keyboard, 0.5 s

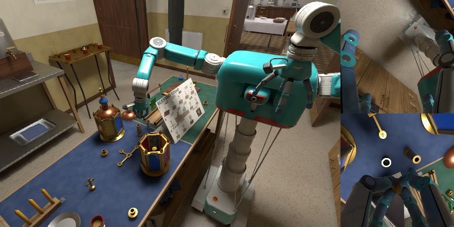R -172 607 792, -13 98 18, 18 -15 97, 10, tips 0 -12 122, 12 0 122, 0 12 123, -12 0 122. L 334 286 455, 0 100 0, -86 0 50, 126, tips 0 73 123, 73 0 123, 0 -73 123, -73 0 123. Base. Camera 1645, 0 60 80, 100 1 0

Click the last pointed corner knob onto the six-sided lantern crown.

R> d36 f10 s85 x10
